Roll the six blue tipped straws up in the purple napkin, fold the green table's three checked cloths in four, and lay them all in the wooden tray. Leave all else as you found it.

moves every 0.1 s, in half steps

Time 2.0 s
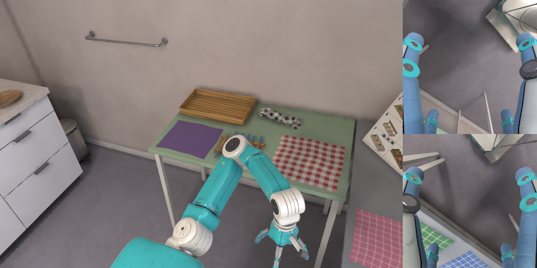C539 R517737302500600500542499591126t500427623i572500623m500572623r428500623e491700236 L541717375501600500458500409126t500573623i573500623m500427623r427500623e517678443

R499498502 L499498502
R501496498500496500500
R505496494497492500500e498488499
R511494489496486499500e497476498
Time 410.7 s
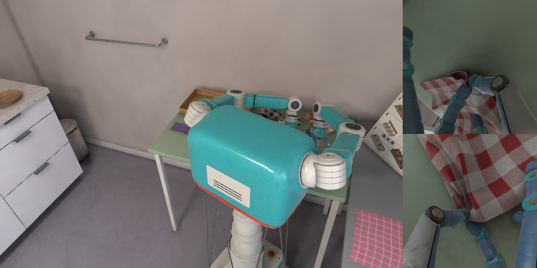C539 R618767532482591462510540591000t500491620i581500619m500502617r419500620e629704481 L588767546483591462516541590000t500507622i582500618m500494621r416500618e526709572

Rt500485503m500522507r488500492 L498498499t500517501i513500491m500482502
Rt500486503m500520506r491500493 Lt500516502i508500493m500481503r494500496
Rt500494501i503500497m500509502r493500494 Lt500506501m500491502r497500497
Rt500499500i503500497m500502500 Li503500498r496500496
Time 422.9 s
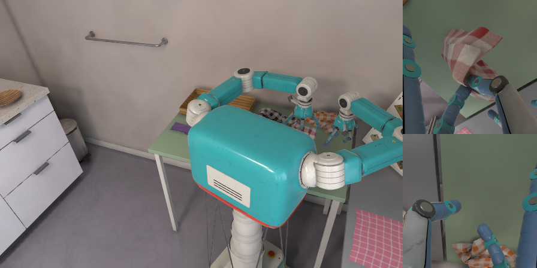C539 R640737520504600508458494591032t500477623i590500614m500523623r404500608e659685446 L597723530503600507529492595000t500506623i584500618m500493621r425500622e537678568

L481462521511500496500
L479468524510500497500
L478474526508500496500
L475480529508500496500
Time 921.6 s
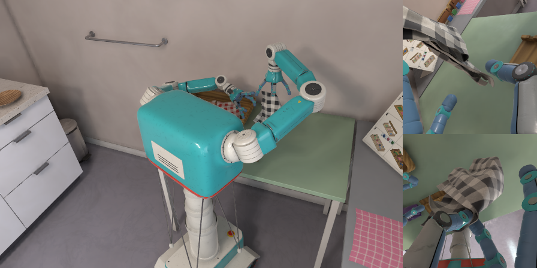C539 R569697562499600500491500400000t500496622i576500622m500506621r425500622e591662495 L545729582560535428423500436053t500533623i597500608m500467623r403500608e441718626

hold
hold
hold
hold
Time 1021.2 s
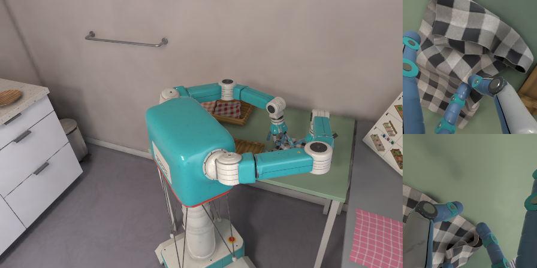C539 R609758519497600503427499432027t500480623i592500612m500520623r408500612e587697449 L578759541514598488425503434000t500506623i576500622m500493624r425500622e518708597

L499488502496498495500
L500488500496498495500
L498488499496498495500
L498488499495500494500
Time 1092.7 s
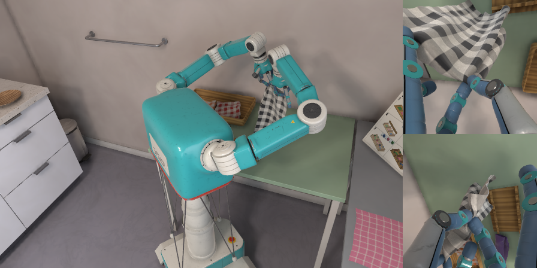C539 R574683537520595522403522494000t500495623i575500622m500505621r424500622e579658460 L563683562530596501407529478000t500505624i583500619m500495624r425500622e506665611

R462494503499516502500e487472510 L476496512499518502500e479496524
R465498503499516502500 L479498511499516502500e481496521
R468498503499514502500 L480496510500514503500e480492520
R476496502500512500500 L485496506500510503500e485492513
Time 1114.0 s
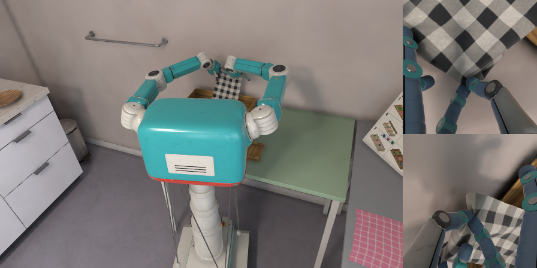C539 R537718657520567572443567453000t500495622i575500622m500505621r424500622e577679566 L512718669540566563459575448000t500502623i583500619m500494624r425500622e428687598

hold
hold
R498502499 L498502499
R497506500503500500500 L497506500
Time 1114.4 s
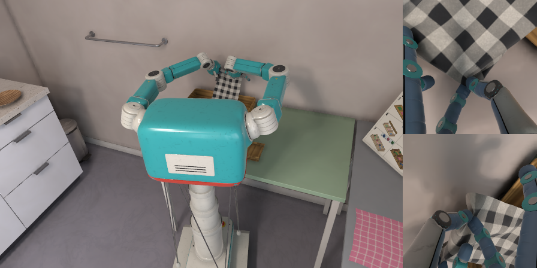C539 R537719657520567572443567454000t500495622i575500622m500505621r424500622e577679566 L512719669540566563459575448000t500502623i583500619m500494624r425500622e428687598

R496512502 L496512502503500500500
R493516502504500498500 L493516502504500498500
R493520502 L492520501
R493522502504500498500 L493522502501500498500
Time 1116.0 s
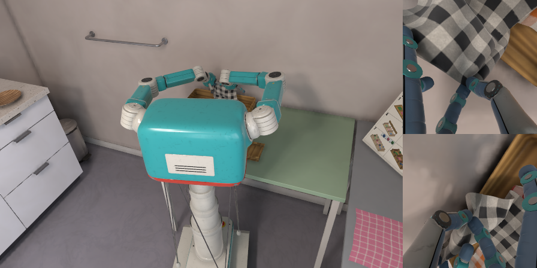C539 R529734652520567572443567453000t500495622i575500622m500505621r424500622e574688568 L503735664541567562459574447000t500502623i583500619m500494624r425500622e417696599

R488508476496500502500e504496498 L488506476496500502500
R488508476496500502500 L488506476496500502500
R490506477496500502500 L488508476496500502500
R491508475496500502500 L490510477495500504500
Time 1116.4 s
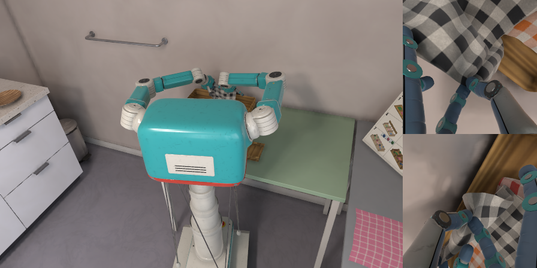C539 R526737647519569570442565451000t500495622i575500622m500505621r424500622e574687568 L501738659539569560457572445000t500502623i583500619m500494624r425500622e413697599

R490510477495500504500 L492510478495500504500
R490510477493500502500 L490508477496500502500
R490510477494500501500 L490510477496500502500
R490510477496500502500 L490512477493500502500
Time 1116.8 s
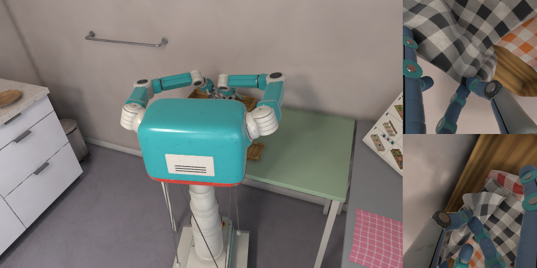C539 R524740642518572567441562449000t500495622i575500622m500505621r424500622e575688567 L498740654538572558456569442000t500502623i583500619m500494624r425500622e410698599

R492514478495500504500 L492514478493500502500e490498500
R492514481492500504500 L492514481493500502500
R492514481492500504500 L492512481492500504500
R490514480493500502500 L492514478492502504500
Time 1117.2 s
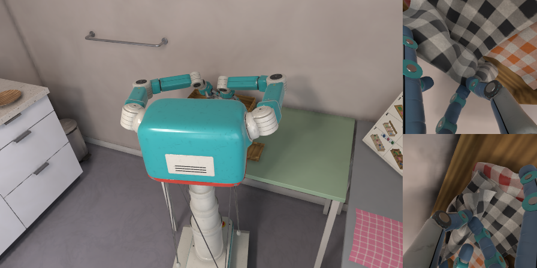C539 R522744638516576563439558446000t500495622i575500622m500505621r424500622e575690567 L497744650536576553454564439000t500502623i583500619m500493624r425500622e409698599

R492512481493500502500 L492514481493500502500
R492512484495500504500 L492512484495500504500
R495508486496500502500 L495508486496500502500
R497504490497500500500 L497504490497500500500
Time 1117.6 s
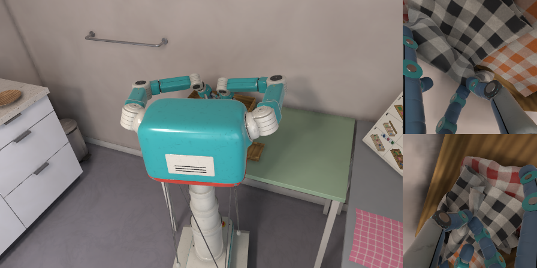C539 R521747635514579560438554443000t500495622i575500622m500505621r424500622e575692567 L495747647535579550453561436000t500502623i583500619m500493624r425500622e407700598

hold
hold
R500498497
hold
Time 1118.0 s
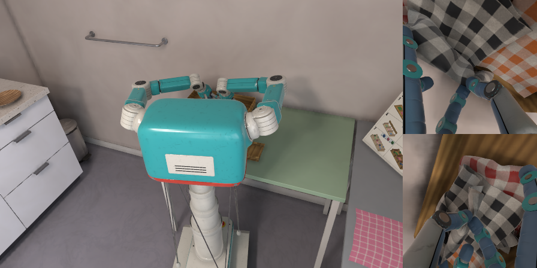C539 R521747635514579560438554443000t500495622i575500622m500505621r424500622e575692567 L495748647535579550453561436000t500502623i583500619m500493624r425500622e407700598

hold
R500498497499500502500 L500498497499500502500
R498500496 L499500494
R498504493496500502500 L497504490496500502500
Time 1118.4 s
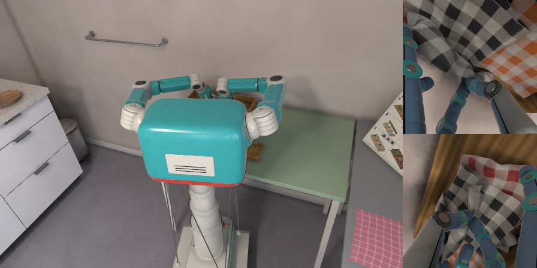C539 R520748634514580559437553443000t500495622i575500622m500505621r424500622e575692567 L495748646534580549453560436000t500502623i583500619m500493624r425500622e407700598

R496506489494500501500 L496506489495500504500
R494506488493500502500 L496508489495500504500
R494508488495500504500 L495508486493500502500
R495510486495500504500 L494508485493500502500
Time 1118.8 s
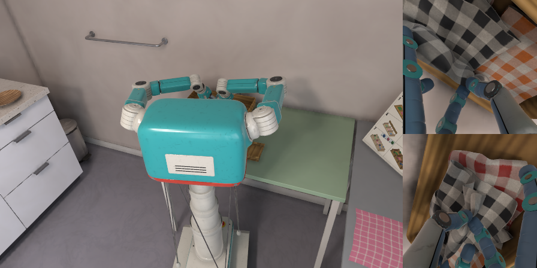C539 R519750632512582555436549441000t500495622i575500622m500505621r424500622e575693567 L494750644532583545451556433000t500502623i583500619m500493625r425500622e407700598

R494510485493500502500 L494508488493500502500
R494508488492500504500 L496508489493500502500
R495506491492500504500 L496506489495500504500
R497504490493500502500 L497506490495500504500
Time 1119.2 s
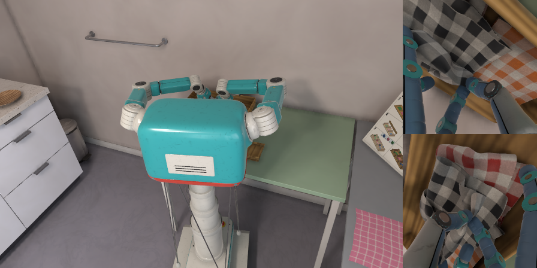C539 R518752630510586551435545438000t500495622i575500622m500505621r424500622e575695567 L493752642531585542450552430000t500502623i583500619m500493625r425500622e407701598

R496504492495500504500 L497506490493500502500
R498504493495500504500 L498504493492500504500
R498504493493500502500 L496502495492500504500
R498504493493500502500 L498502493493500502500
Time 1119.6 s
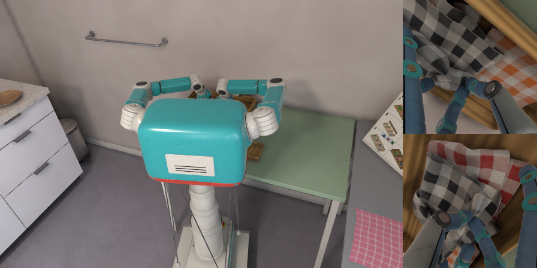C539 R518754628508588547434540436000t500495622i575500622m500505621r424500622e575695567 L492754640529588537449547428000t500501623i583500619m500493625r425500622e408701598

R498506493493500502500 L498504493495500504500
R498506493492500504500 L498506493495500504500
R498504493494500505500 L499504494493500502500
R496502495495500504500 L498504493493500502500
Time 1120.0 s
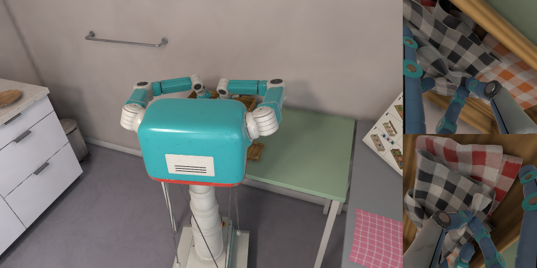C539 R517756627506591542433535434000t500495622i575500622m500505621r424500622e575696567 L492756639527591533448542426000t500501623i583500619m500493625r425500622e409701598

R498502496496500502500 L496502495495500504500
R499502494496500502500 L498502496496500502500
R501500496496500502500 L500500497497500500500
R500498497 L500498497497500500500
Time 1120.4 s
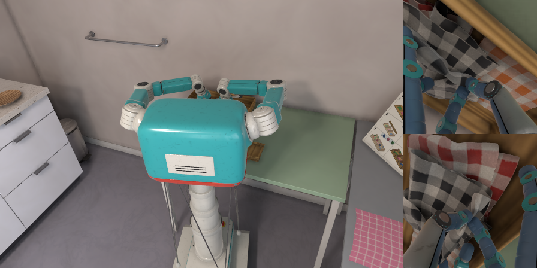C539 R517757626504592539433531433000t500495622i575500622m500505621r424500622e575697567 L491757638525592530447539424000t500501623i583500619m500493625r425500622e410702598

hold
hold
hold
R500500497
R500504497
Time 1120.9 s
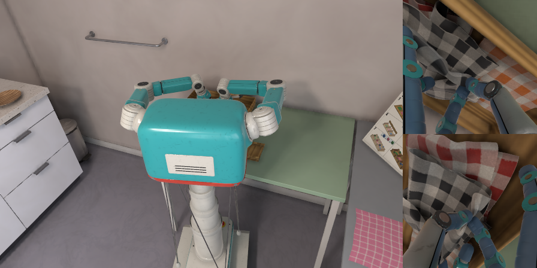C539 R517757626504592539433531433000t500495622i575500622m500505621r424500622e575697567 L491757638525592529447538424000t500501623i583500619m500493625r425500622e410702598

R498508496
R500506497
R500502497
hold
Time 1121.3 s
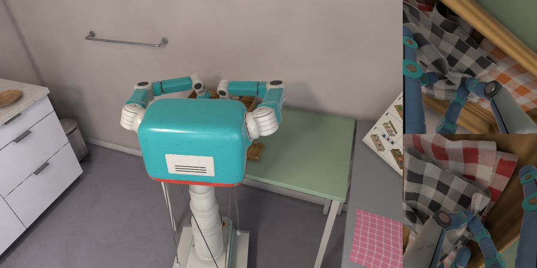C539 R516759626504592539433531433000t500495622i575500622m500505621r424500622e575698566 L491757638525592529447538424000t500501623i583500619m500493625r425500622e410702598

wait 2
Rt500516488i502500499m500479484r498500499 L500498497
Rt500505495i510500495m500492493r490500495
Rt500492499i516500490m500507500r484500490
Rt500488501i515500490m500513502r485500490
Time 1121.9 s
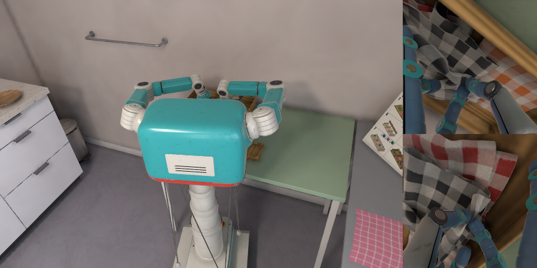C539 R516759626504592539433531433003t500491621i587500616m500507620r413500616e575698566 L491757638525592529447538424000t500501623i583500619m500493625r425500622e410702598

Rt500487502i511500492m500514504r489500492
Rt500493502i507500495m500509503r493500495
Rt500498500i504500497m500503501r496500497
Rt500501500
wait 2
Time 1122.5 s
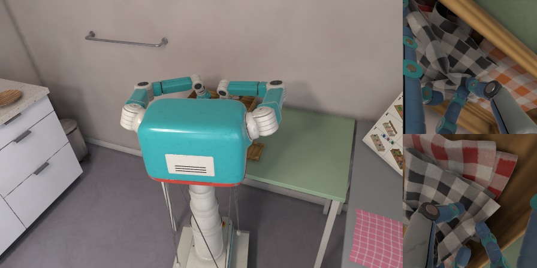C539 R516759626504592539433531433022t500482623i596500609m500518623r404500609e575698566 L491757638525592529447538424000t500501623i583500619m500493625r425500622e410702598

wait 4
R499492494
R497488490
R497482488
R498476486
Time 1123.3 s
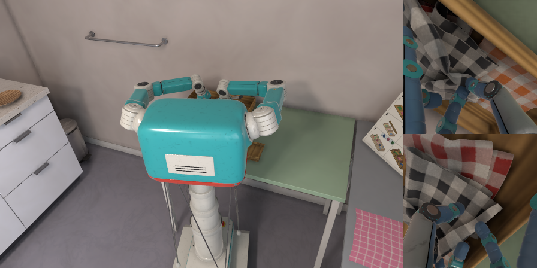C539 R516757625504592539433531433022t500482623i596500609m500518623r404500609e576697566 L491757638525592529447538424000t500501623i583500619m500493625r425500622e410702598

R500470487
R505466491
R507466498498500499500
R508466503497500500500
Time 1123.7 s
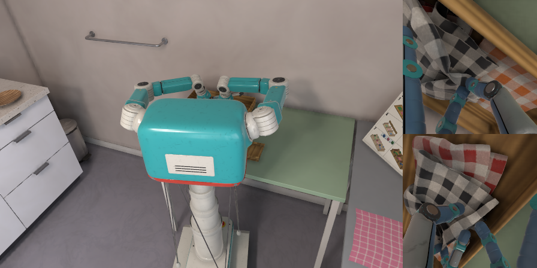C539 R517750623504592538433531433022t500482623i596500609m500518623r404500609e577694566 L491757638525592529447538424000t500501623i583500619m500493625r425500622e410702598

R510468510494498501500
R514472518493498502500
R514472521490498503500
R514472521490496503500
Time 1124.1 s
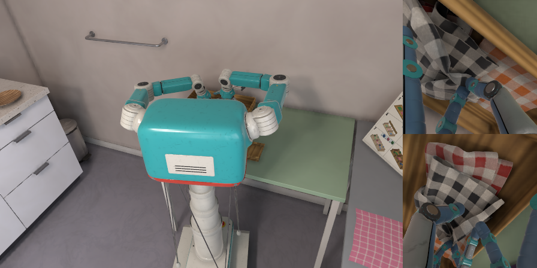C539 R520745626502594533433526430022t500482623i596500609m500518623r404500609e577690566 L491757638525592529447538424000t500501623i583500619m500493625r425500622e410702598

R513474523490496503500
R513474523492498504500
R512474520493498502500
R512478517493498502500
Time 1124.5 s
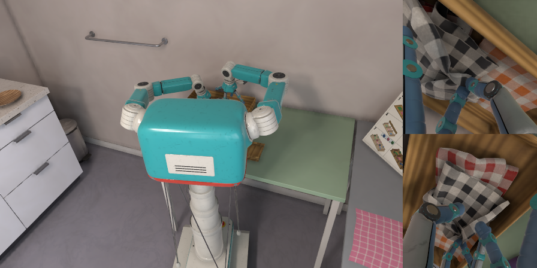C539 R523740631499596527435520427022t500482623i596500609m500518623r404500609e576688567 L491757638525592529447538424000t500501623i583500619m500493625r425500622e410702598

R507482513494498501500
R505486509497498500500
hold
R503496500
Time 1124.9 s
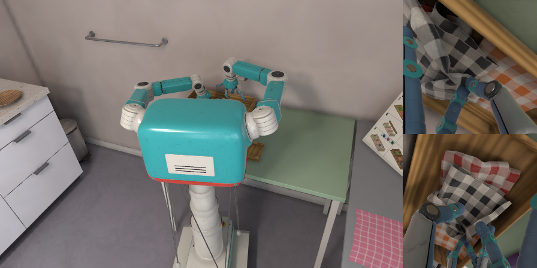C539 R524737634498597524436517426022t500482623i596500609m500518623r404500609e575687568 L491757638525592529447538424000t500501623i583500619m500493625r425500622e410702598

R501496498500500500500
hold
hold
L498500496
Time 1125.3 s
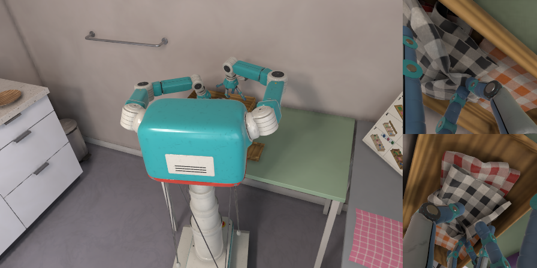C539 R524737634498597524436517425022t500482623i596500609m500518623r404500609e575687568 L491757638525592529447538424000t500501623i583500619m500493625r425500622e410702598

L498502493
R498498499 L498504493
L498506493
L496506492
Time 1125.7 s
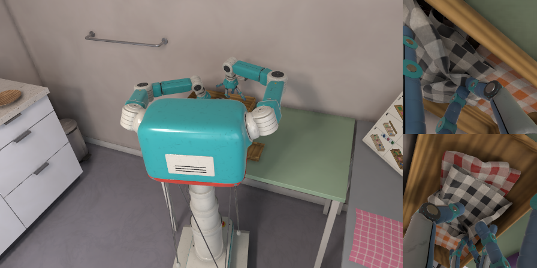C539 R524737634498597524436517425022t500482623i596500609m500518623r404500609e575687568 L491759637525592529447538424000t500501623i583500619m500493625r425500622e409703598

L496504492
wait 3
Lt500483487i503500498m500529477r498500500
Lt500494494i507500495m500516488r492500496
Lt500510499i511500491m500498496r484500491
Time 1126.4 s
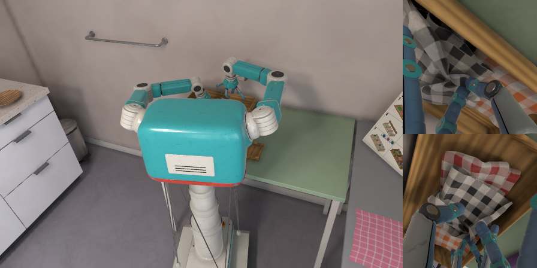C539 R524737634498597524436517425022t500482623i596500609m500518623r404500609e575687568 L491760636525592529447538424000t500502623i584500618m500493625r423500621e409703598

Lt500516501m500489499r484500490
Lt500516501i508500494m500488499r487500490
Lt500510501m500490501r494500495
Lt500503500i506500495m500496501r496500497
